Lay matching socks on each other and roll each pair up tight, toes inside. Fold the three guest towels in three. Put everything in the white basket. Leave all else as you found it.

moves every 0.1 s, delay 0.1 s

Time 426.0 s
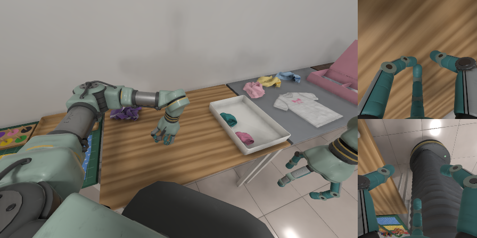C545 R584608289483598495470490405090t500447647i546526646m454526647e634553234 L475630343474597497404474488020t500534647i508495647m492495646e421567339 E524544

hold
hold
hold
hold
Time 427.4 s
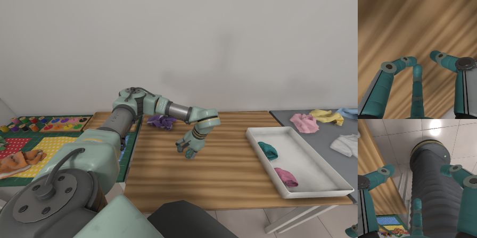C540 R603611259482598500444490418090t500447647i546526646m454526647e634555192 L506632349472595510409470529020t500534647i508495647m492495646e454565356 E537539

L465497524502516504500
L466497524502516504500
L466498524503516504500
L467497524503516504500
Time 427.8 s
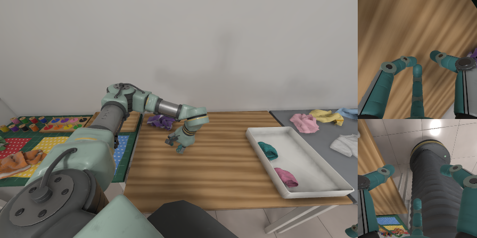C540 R603610259482598500444490418090t500447647i546526646m454526647e634555192 L496631357470594517417466543020t500534647i508495647m492495646e445561355 E537539

L467498525503516505500
L467498525503516505500
L467498525503516505500
L467499525503516504500
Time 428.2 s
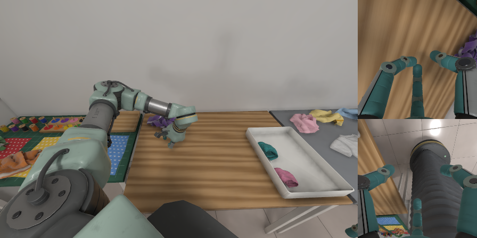C540 R603610259482598500444490418090t500447647i546526646m454526647e634555192 L486631365470592525427461556020t500534647i508495647m492495646e436558354 E537539

L468499525503515504500
L468499526503516504500
L468499526503516504500
L468499527504517503500
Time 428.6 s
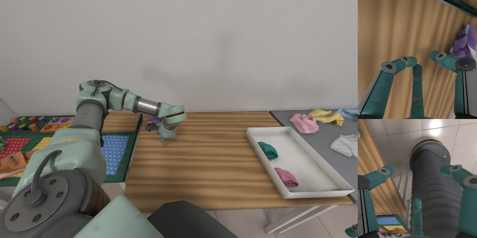C540 R603610259482598500444490418090t500447647i546526646m454526647e634555192 L476631373471590533439456566020t500534647i508495647m492495646e426556351 E537539

L467500526505517503500
L466501526506518502500
L465502526506519502500
L464504526506519502500
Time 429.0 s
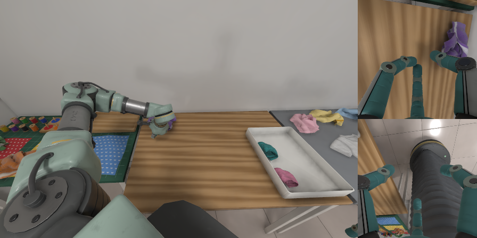C540 R603610259482598500444490418090t500447647i546526646m454526647e634555192 L466631382475587542453451574020t500534647i508495647m492495646e415556346 E537539

L463505527507519502500
L463506527507519502500
L464507528507519502500
L466508528506519502500
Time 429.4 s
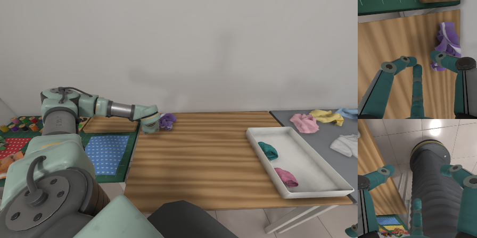C540 R603610259482598500444490418090t500447647i546526646m454526647e635555192 L456633391483584552470445578020t500534647i508495647m492495646e404558339 E537539

L468509528506519502500
L470510528506519501500
L473511528507519501500
L477512529507519501500
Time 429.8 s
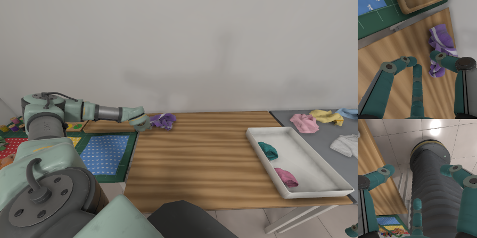C540 R603610259482598500444490418090t500447647i546526646m454526647e635555192 L446636400492580559487440579020t500534647i508495647m492495646e396559332 E537539

L482513529507519501500
L486513529506518501500
L490516529506517501500
L493518530506515500500
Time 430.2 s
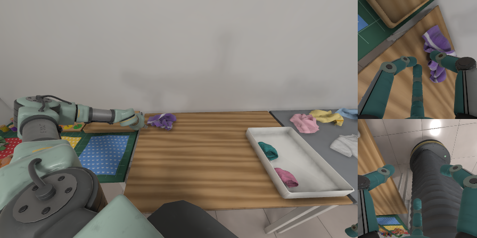C540 R603610259482598500444490418090t500447647i546526646m454526647e635555192 L440640410504576565503435576020t500534647i508495647m492495646e393560330 E537539

L495520528506514499500
L496521526505512499500
L498519521504510499500
L498516516503508500500
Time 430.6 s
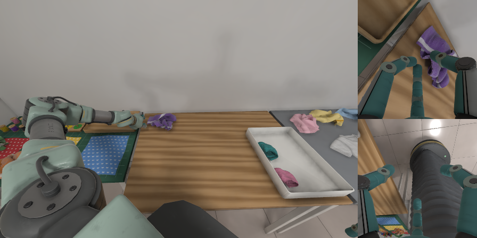C540 R603610259482598500444490418090t500447647i546526646m454526647e635555192 L438646419514572568514430570020t500534647i508495647m492495646e397562333 E537539

L499510510
L500505504502503500500
L500500501
hold
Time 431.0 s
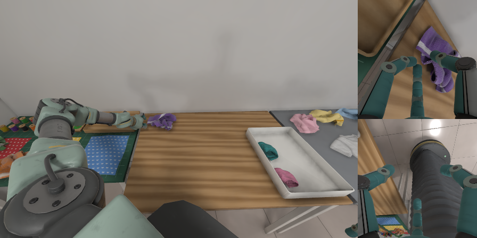C540 R603610259482598500444490418090t500447647i546526646m454526647e635555192 L438651424519570569519429567020t500534647i508495647m492495646e400565335 E537539

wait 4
L501498498
hold
hold
hold
L501499499499500500500
L501501500498500500500
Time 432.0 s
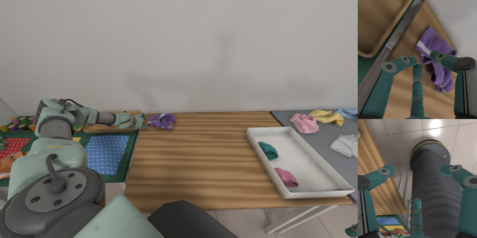C540 R603610259482598500444490418090t500447647i546526646m454526647e635555192 L438651424520570569519428567020t500534647i508495647m492495646e400565335 E537539

L501504501496500501500
L501507501495500501500
L501509501494500502500
L501509502494500502500e515501511
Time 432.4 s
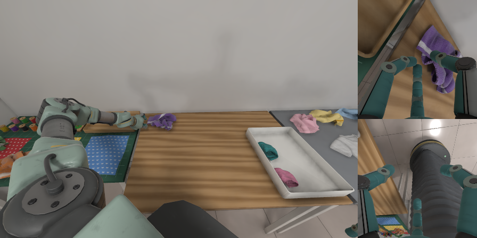C540 R603610259482598500444490418090t500447647i546526646m454526647e635555192 L438652424519572567520431569020t500534647i508495647m492495646e402565337 E537539

L502509503494500502500e517501512
L502508504493500502500e519500513
L501507505493500502500e520499513
L502507505493500502500
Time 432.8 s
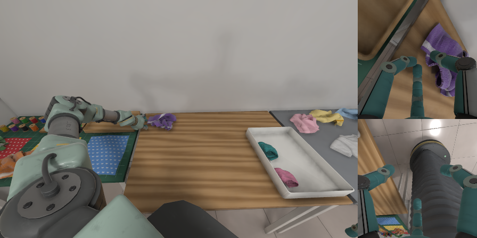C540 R603610259482598500444490418090t500447647i546526646m454526647e635555192 L438656425518577562521436574020t500534647i508495647m492495646e406565340 E537539

L501506506493500502500
L502505507493500502500
L503504507492500502500
L503504507493500502500
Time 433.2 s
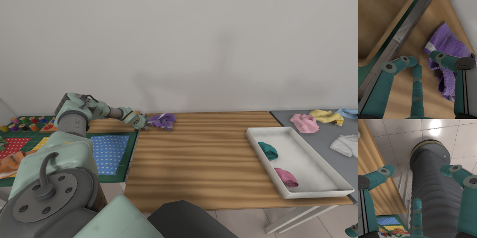C540 R603610259482598500444490418090t500447647i546526646m454526647e635555192 L439659428516582556522442578020t500534647i508495647m492495646e412565344 E537539

L504503505493500502500
L503502504495500502500
hold
hold
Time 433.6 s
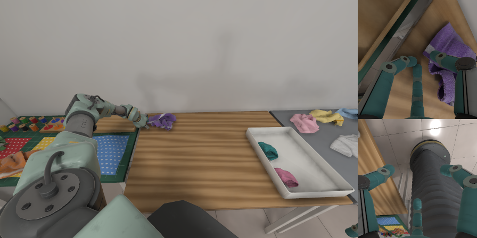C540 R603610259482598500444490418090t500447647i546526646m454526647e635555192 L439661430514586549524449583020t500534647i508495647m492495646e417567346 E537539

L501499499499500500500
hold
hold
L500498498
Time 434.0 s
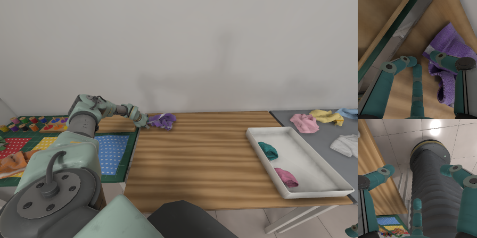C540 R603610259482598500444490418090t500447647i546526646m454526647e635555192 L440661430514587548524450583020t500534647i508495647m492495646e418568346 E537539

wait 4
L500497498
hold
hold
hold
L501498500502500500500t500495500i496502500m503502500
L502499502503500500500t500494500i496503500m504502500
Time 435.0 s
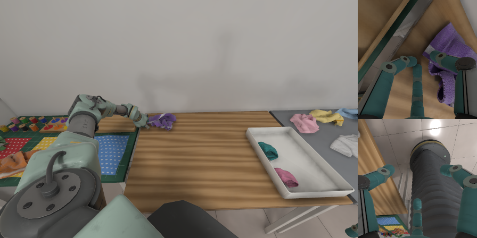C540 R603610259482598500444490418090t500447647i546526646m454526647e635555192 L440661430514587548524450584020t500534647i508495647m492495646e418568346 E537539

L502499504504500499500t500494500i496503500m504502500
L503499505504500499500t500494500m504502500
L502498506505500499500t500494500i497501499
L502497506505500499500t500494500
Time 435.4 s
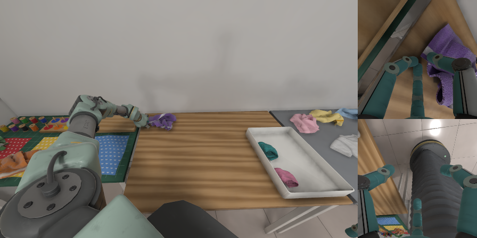C540 R603610259482598500444490418090t500447647i546526646m454526647e635555192 L440661431514585550523448582012t500527647i507497648m493497648e418569346 E537539

L501497506506500498500t500494500
L501497505507500498500t500494500
L501497505509500498500t500494500
L502497505509500498500t500494500i493503499m506502499
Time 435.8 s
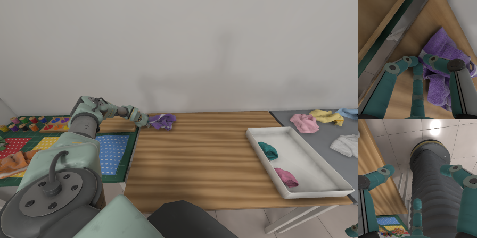C540 R603610259482598500444490418090t500447647i546526646m454526647e635555192 L441661434516582555523443579007t500520647i507497648m494498648e418570346 E537539

L502496505509500498500t500494500e502502500
L503496504508500497500t500494499
L503496502507500498500t500494499
L503496502505500498500t500494500
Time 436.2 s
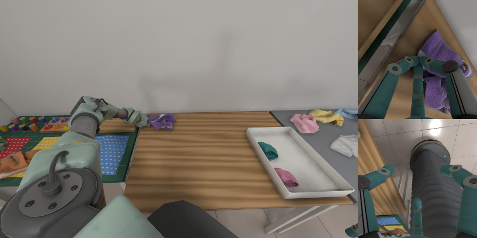C540 R603610259482598500444490418090t500447647i546526646m454526647e635555192 L441660436517576563521435573001t500513647i506498650m494499649e419570346 E537539

L503495501504500499500
L502494502504500499500t500494500i494502497
Lt500493499
L501495500503500499500t500492499
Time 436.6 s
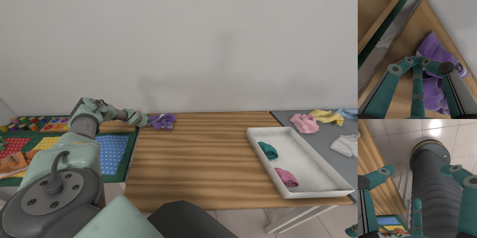C540 R603610259482598500444490418090t500447647i546526646m454526647e635555192 L442659438519573566520431570000t500509648i506497650m494498650e418571346 E537539

L501496499t500494498i493504496m507503496
L501496499502500500500t500492496i488507493m512507493
Lt500487492i481512487m519511487
Lt500482489i475515481m525515481
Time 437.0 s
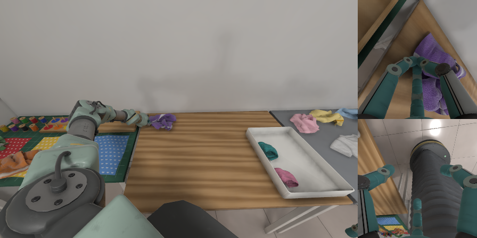C540 R603610259482598500444490418090t500447647i546526646m454526647e635555192 L442658438520571568520430568000t500507648i506496650m494496650e416572345 E537539

Lt500482489i474515481m526515481
Li475515481m525515481
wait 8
Lt500505499i504498500m496498500
hold
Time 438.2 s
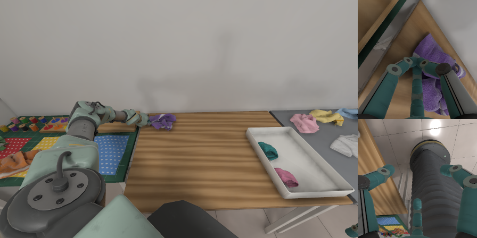C540 R603610259482598500444490418090t500447647i546526646m454526647e635555192 L442658438519571568520429568000t500505647i505496650m495496649e416573344 E537539

Lt500505499i504498500m496498500
Lt500505499i504498500m496498500
Lt500505499
Lt500506499i502499499m499500499
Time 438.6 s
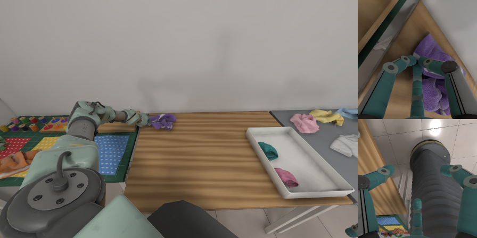C540 R603610259482598500444490418090t500447647i546526646m454526647e635555192 L442658438519571568520429568007t500512646i510494649m490494649e416573344 E537539

Lt500506499i500500498m501501498
Lt500507500i499501498
Lt500508500i498501498m502501498
Lt500510501m501500499
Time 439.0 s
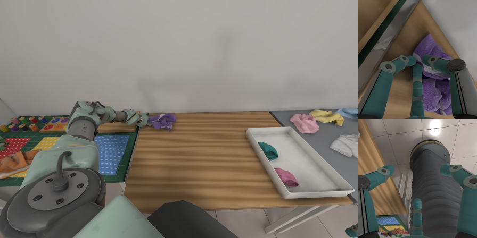C540 R603610259482598500444490418090t500447647i546526646m454526647e635555192 L442658438519571568520429568012t500519645i510494647m491495647e416573344 E537539

Lt500510501
Lt500511501
Lt500511501
Lt500511500
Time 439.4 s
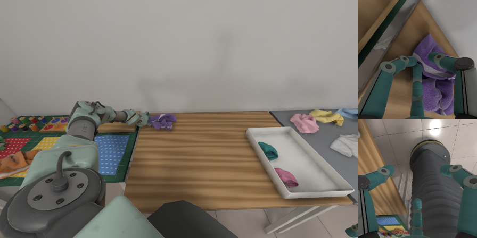C540 R603610259482598500444490418090t500447647i546526646m454526647e635555192 L442658438519571568520429568019t500532646i509495647m492495646e416573344 E537539

Lt500508500
hold
L501498497
hold
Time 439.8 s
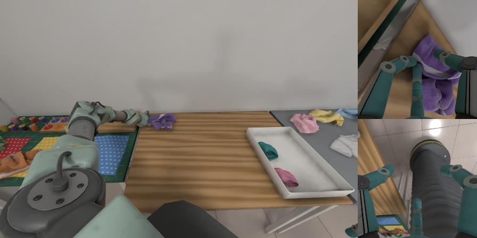C540 R603610259482598500444490418090t500447647i546526646m454526647e635555192 L442658438519571568520429568025t500541646i509495647m492495646e416573344 E537539

hold
L501498498
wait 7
L500496497500499500500
L500493496
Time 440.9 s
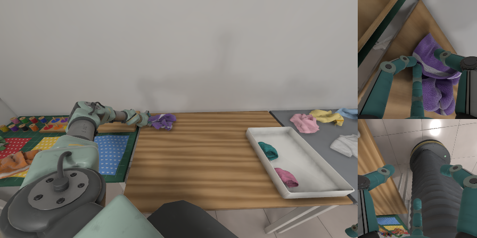C540 R603610259482598500444490418090t500447647i546526646m454526647e635555192 L442658438519571568520429568025t500542646i509495647m492495646e416573344 E537539

L500490496500498499500
L500489496500497499500
L500489497501497500500
L501491499501496500500
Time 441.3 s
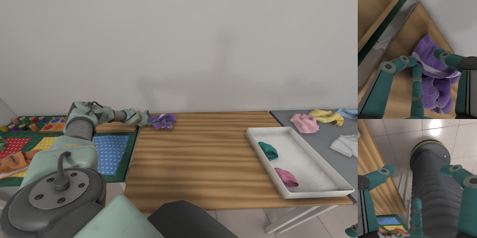C540 R603610259482598500444490418090t500447647i546526646m454526647e635555192 L442656438519571568518429568025t500542646i509495647m492495646e414573343 E537539

L502493503501496500500
L503495508500495500500
L504497511500496500500
L504497513500496500500
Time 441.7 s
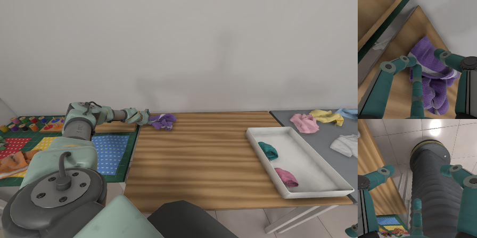C540 R603610259482598500444490418090t500447647i546526646m454526647e635555192 L442655439516570569515429569025t500542646i509495647m492495646e413573343 E537539

L504498512500496500500
L503499510
L503502507
L502505505
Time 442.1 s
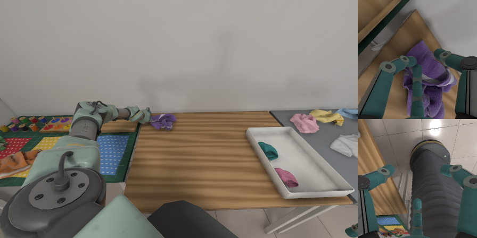C540 R603610259482598500444490418090t500447647i546526646m454526647e635555192 L443655443513571570512429569025t500542646i509495647m492495646e418574345 E537539

L502507503
L501506502
hold
hold
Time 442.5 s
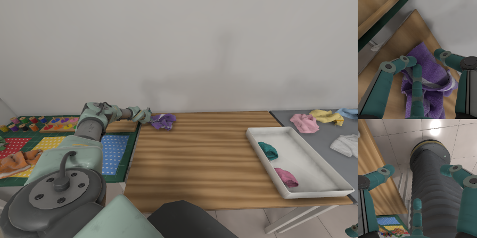C540 R603610259482598500444490418090t500447647i546526646m454526647e635555192 L444657445512571570512429570025t500542646i509495647m492495646e422576347 E537539

L500499498
hold
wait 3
L500499498
L500500498
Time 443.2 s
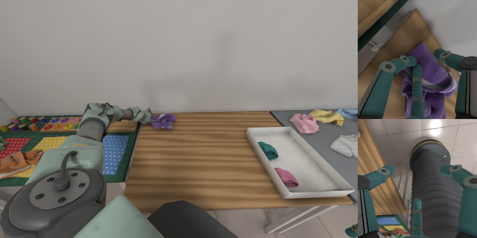C540 R603610259482598500444490418090t500447647i546526646m454526647e635555192 L444658445512571570512429569025t500542646i509495647m492495646e423576347 E537539

L500502497
L500502497
L500502497
L501502498
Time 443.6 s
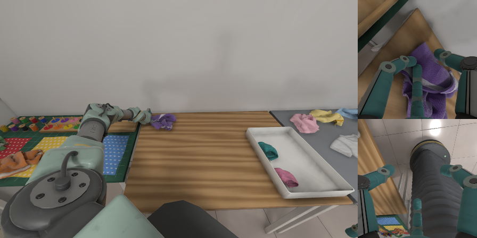C540 R603610259482598500444490418090t500447647i546526646m454526647e635555192 L444659445512571570512429569025t500542646i509495647m492495646e423577347 E537539

L501502498
L501502498
L500502498
L500503497
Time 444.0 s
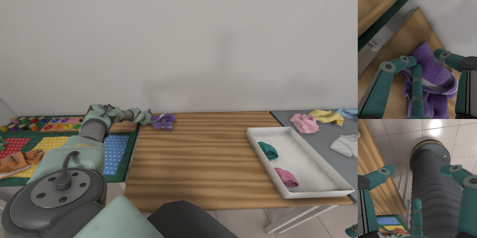C540 R603610259482598500444490418090t500447647i546526646m454526647e635555192 L444660445512570570512429569025t500542646i509495646m492495646e424578347 E537539

L500503498
L500503498
L500498498
L500497498
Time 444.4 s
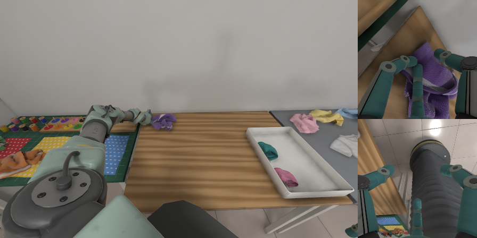C540 R603610259482598500444490418090t500447647i546526646m454526647e635555192 L444661446513570570512429569024t500542646i508496646m492497646e425579347 E537539

hold
hold
hold
hold
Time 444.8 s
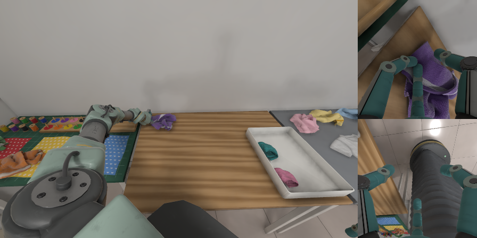C540 R603610259482598500444490418090t500447647i546526646m454526647e635555192 L444660445512571570512429569024t500542646i508496646m492497646e425578347 E537539

L501498494499499500500
L501498490
L502499485497498501500
L502498481496498501500
